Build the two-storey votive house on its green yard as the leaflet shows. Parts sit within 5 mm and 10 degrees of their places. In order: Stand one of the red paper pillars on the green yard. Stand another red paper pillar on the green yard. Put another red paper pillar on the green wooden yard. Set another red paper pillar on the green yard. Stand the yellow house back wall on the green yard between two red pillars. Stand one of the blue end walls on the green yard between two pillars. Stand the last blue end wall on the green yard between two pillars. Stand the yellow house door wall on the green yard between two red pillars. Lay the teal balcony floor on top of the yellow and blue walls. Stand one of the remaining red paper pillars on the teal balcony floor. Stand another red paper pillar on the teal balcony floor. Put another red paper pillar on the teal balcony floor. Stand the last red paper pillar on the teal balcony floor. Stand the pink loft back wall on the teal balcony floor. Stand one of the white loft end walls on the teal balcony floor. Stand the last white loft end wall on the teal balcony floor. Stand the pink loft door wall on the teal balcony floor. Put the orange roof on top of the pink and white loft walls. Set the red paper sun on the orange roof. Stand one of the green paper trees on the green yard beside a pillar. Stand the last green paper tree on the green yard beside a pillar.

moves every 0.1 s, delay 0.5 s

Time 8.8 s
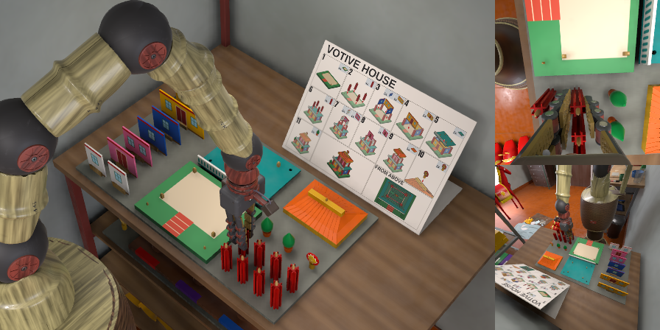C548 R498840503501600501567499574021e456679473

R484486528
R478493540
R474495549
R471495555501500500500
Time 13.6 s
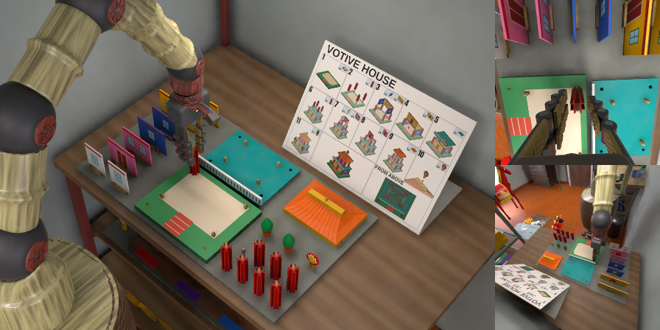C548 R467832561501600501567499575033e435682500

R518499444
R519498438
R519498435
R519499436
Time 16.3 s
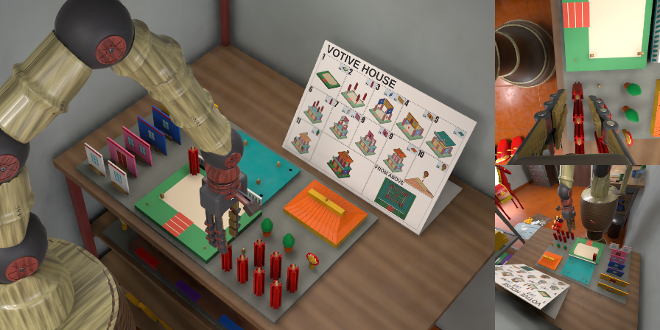C548 R488827492501600501567499575036e444667463

R499512499500501500483
R499506499
R499503499
hold
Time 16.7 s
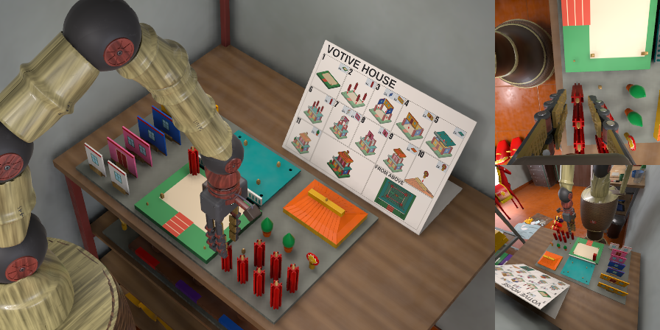C548 R489832493501600501567499575036e448670465

hold
hold
hold
hold
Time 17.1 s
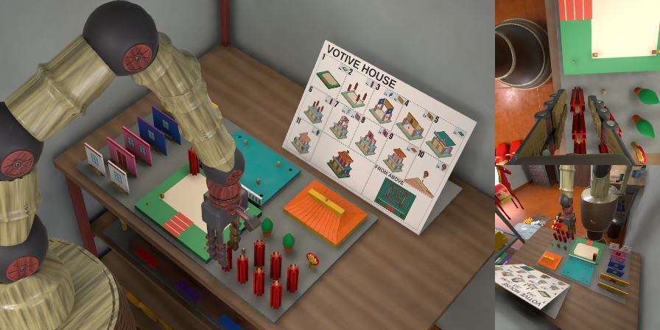C548 R489839492500600500567500574036e452675468

hold
R499492499
R499484500
R497475503
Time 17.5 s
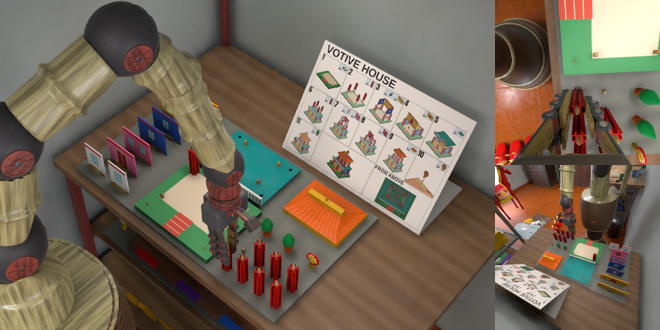C548 R489840492500600500567499574021e453676468

R493471507
R486476515
R480485523
R472492533
R466494541
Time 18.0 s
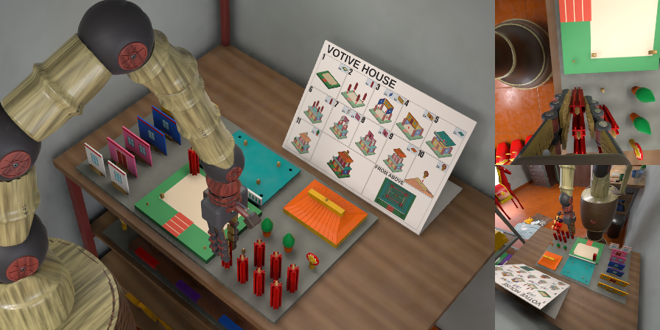C548 R488836493500600501567499574021e451673467

R461495545
R458495547
R459495547
R461495545
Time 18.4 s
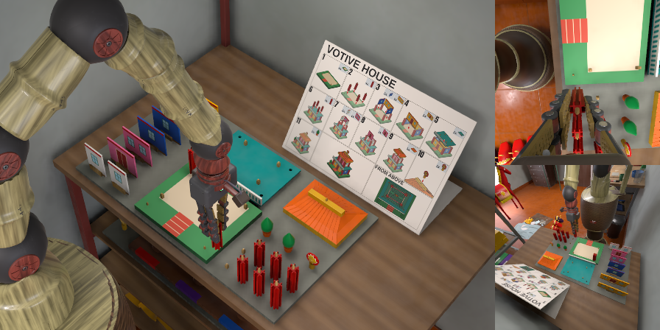C548 R482827501501600500567499574021e442668467

R467496539501500502500
R473498531
R481504523
R486509516
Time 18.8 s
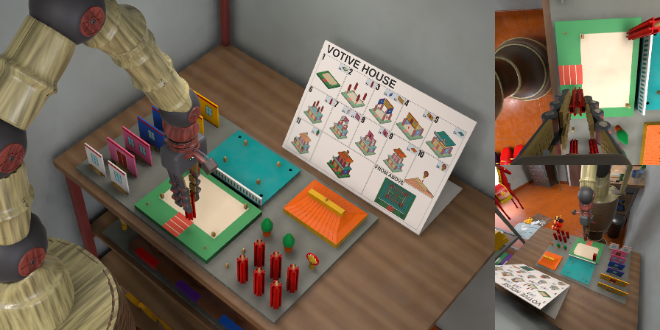C548 R463825523501600500567499574021e431667478

R492511509
R497510503
hold
hold
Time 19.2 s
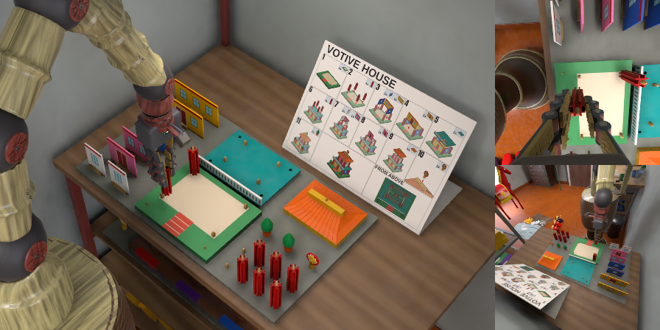C548 R452825537500600500567500574021e426668484

R500498499500500500500
hold
R500499499
hold
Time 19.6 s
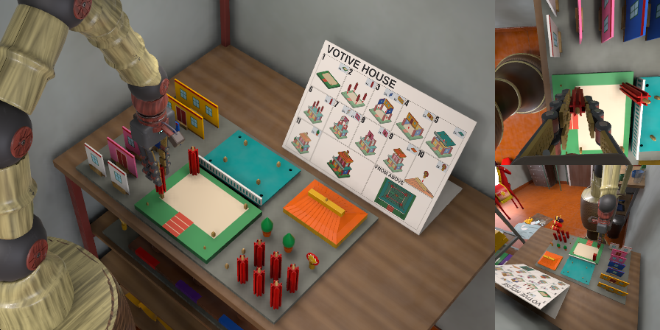C548 R449830540500600500567500574021e425672489

hold
R501498498
hold
R501498498
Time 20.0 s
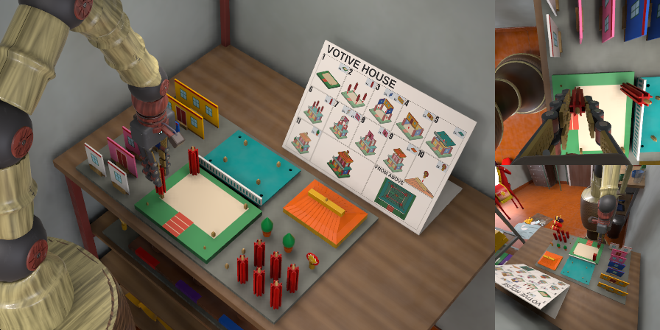C548 R449830540500600500567500574021e426672490

hold
hold
hold
R499502499
R499506499501500500500
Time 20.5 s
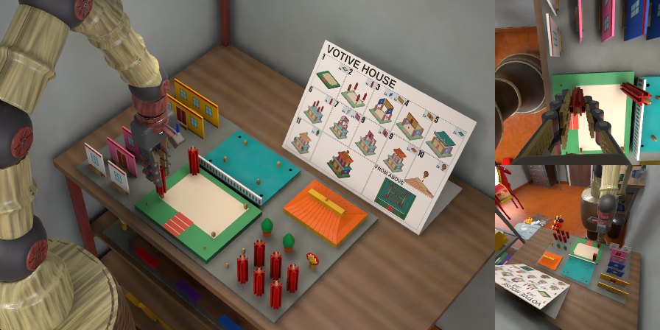C548 R449830540499600500567500574021e426672489

R500509499
R500509499
R500509498
R500507498
R500503498
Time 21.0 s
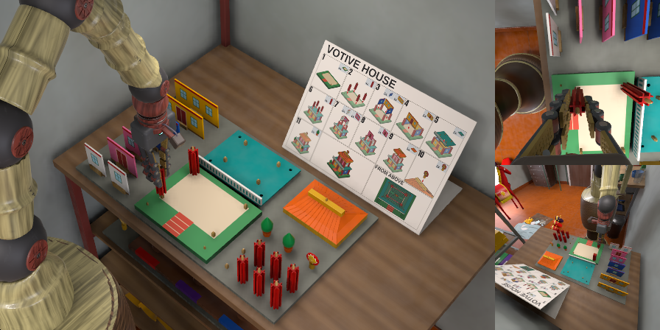C548 R449831540499600500567500574021e426672490

R500500499
hold
hold
R500499498500500500511
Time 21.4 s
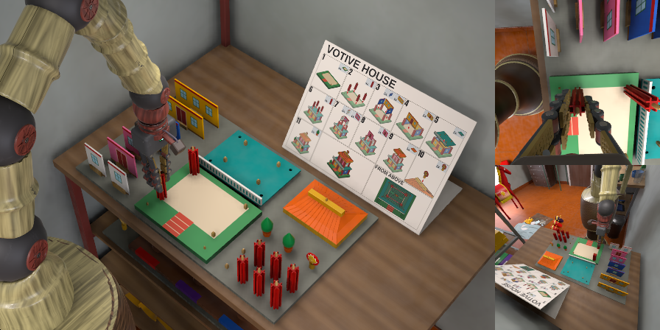C548 R449835540500600501567500574021e427675492

hold
hold
R500499499
hold
hold
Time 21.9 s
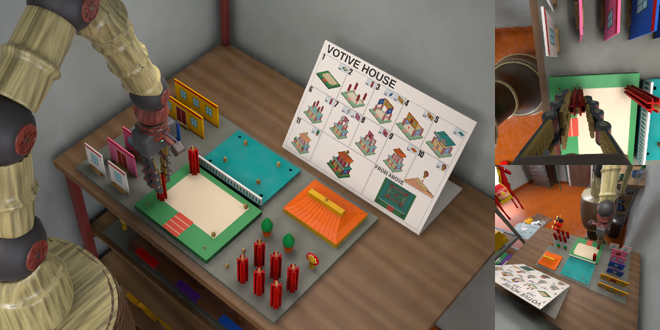C548 R449836540500600501567500574021e427676493

R500494499
R500487499
R501478498
R501469498
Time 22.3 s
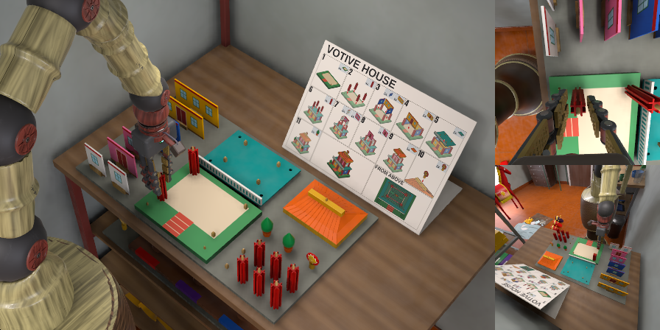C548 R449836540500600501567500574033e427676493

R506467494500500500503
R514473488
R524483481
R532492475
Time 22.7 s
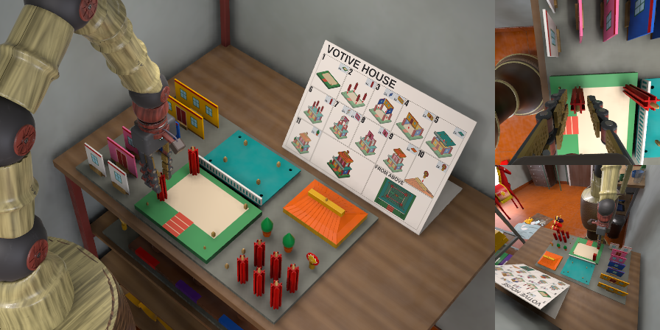C548 R449833540500600501567500574033e427675492

R539498468
R547500462
R551499458
R553499456
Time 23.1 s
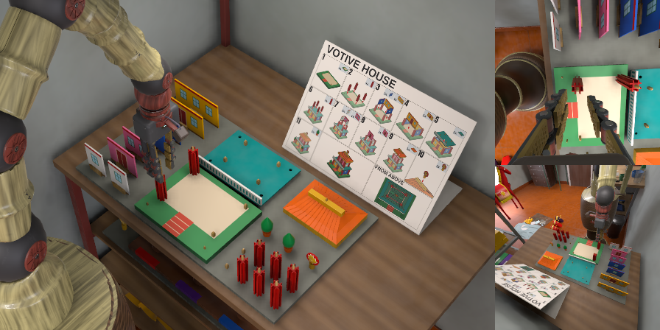C548 R454821536500600501567499574033e426666481

R552499457
R551500459
R547500463499500498500
R540500468
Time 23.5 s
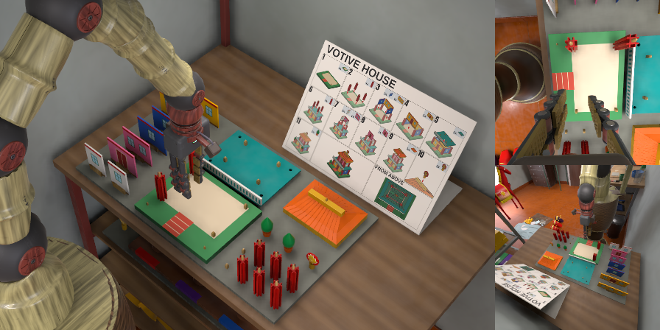C548 R471821523499600501567500574036e432666476

R531502474
R523508481
R514512488
R506512494
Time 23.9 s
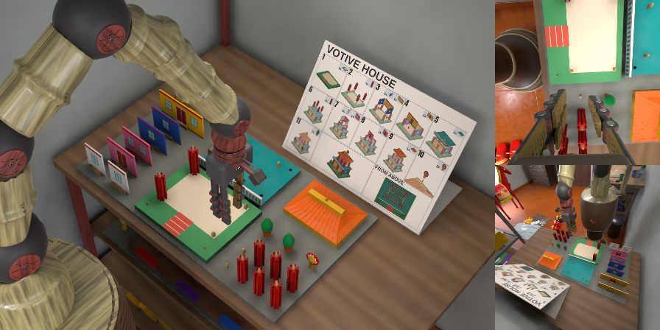C548 R493821505499600501567500574036e443667468

R501508498
R499503499
hold
hold
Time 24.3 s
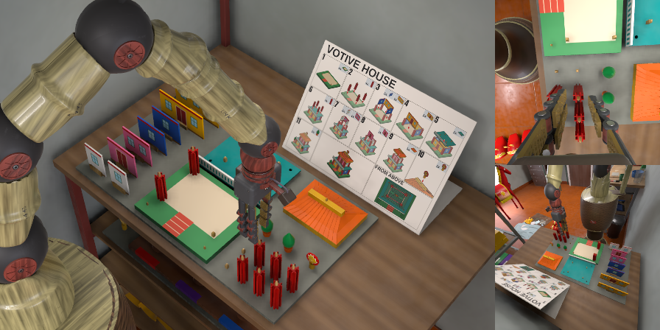C548 R506823495500600501567500574036e451669463

hold
hold
hold
R498499501
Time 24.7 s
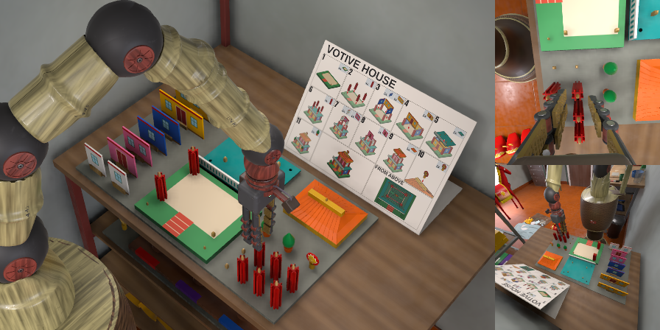C548 R507827494500600500567500574036e454672464

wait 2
R499498500
hold
R499499500
R499505500
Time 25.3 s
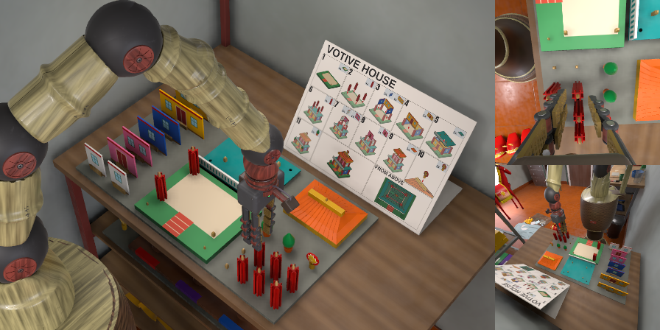C548 R507827494501600500567499574036e454672464

R499512500
R499521499
R500525499
R499521499
R499512500501499499483
R499505500
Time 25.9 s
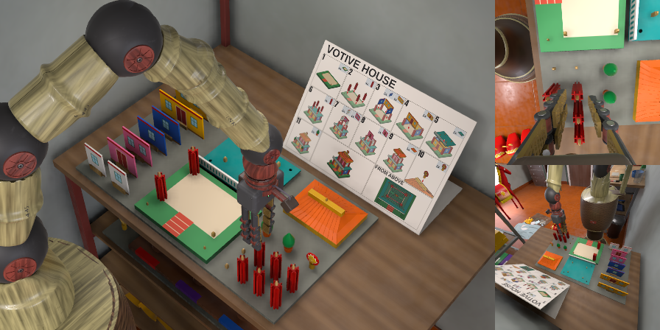C548 R507828495501600500567499574036e454673465

R499502499500500500500
hold
R499499500
hold
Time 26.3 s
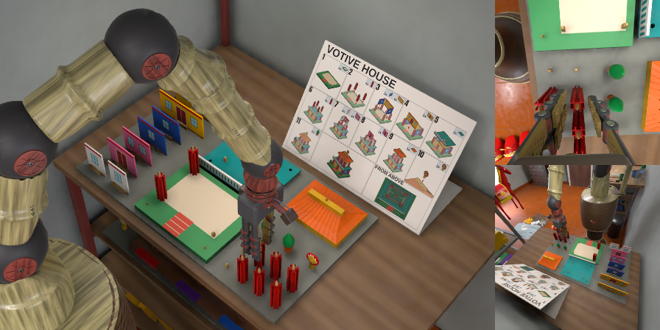C548 R507838495500600500567500574036e460679468

hold
hold
hold
R499491499
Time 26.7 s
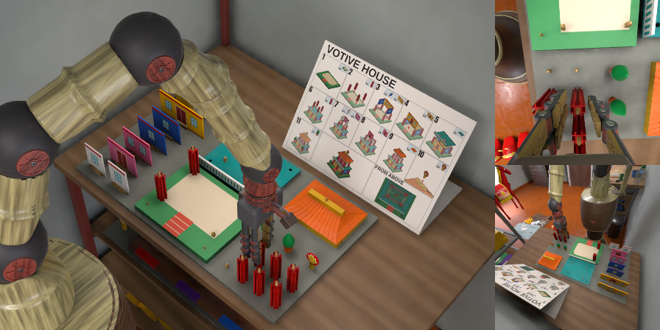C548 R507840495500600500567500574029e461680468

R499483500
R498473505
R496470511
R495475522
R492485533
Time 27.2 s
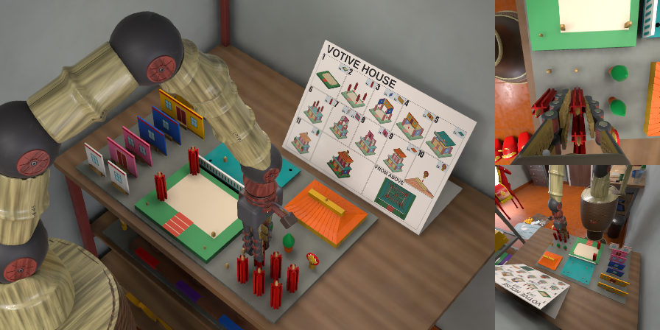C548 R507840495500600500567500574021e460679468

R490491547
R488493553
R488493550
R490494543
